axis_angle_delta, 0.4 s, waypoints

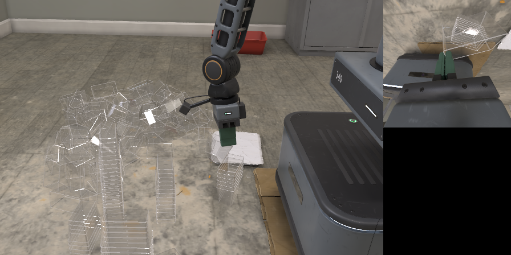R 398 -124 213, -14 13 -98, 8 -99 -14, 0. Camera 491 752 681, 0 -90 -44, -100 -1 2

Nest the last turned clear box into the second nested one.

position: -0.4 -0.3 -1.2; rotation: -0.31 0.65 -0.70 28.2; gripper: 0.0
